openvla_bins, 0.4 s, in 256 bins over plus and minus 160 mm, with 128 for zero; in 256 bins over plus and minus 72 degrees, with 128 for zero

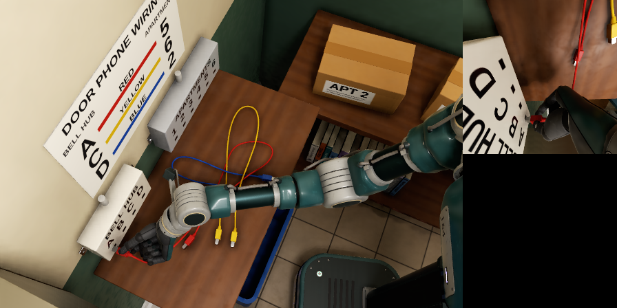R -239 221 1007, -91 41 2, 23 46 86, 1, tips 12 34 124, 16 55 126, 6 45 63, -10 43 56, -22 42 51. Base. Camera 1112, -1 -41 -91

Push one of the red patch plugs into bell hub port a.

127 128 128 128 128 128 0 129 134 125 130 122 125 128 128 128 128 128 128 128 128 128 128 128 128
